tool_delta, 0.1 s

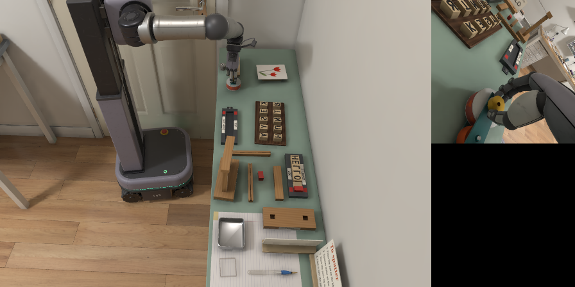R 79 1023 1175, -1 100 0, -16 0 -99, 19, tips 13 24 104, 20 55 105, 6 56 105, -8 36 47. Base. Camera 1075, 0 79 62, 100 0 0

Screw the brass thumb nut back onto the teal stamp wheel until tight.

R501499500500500571485t502514496i499495499m499493497r500500500 B500500500
